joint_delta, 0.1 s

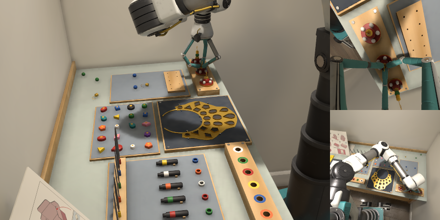R joints -45 56 -110 117 120 85 95, -430 -260 26, -1 0 -100, -89 -46 1, 8, tips 0 -10 167, 9 6 167, -9 5 167. Torso joints 434. Base. Camera 787 -716 658, -83 21 -53, 27 96 -4

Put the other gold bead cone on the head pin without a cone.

R501499501499500499500492t500500499i498499499m502499499 B500500500
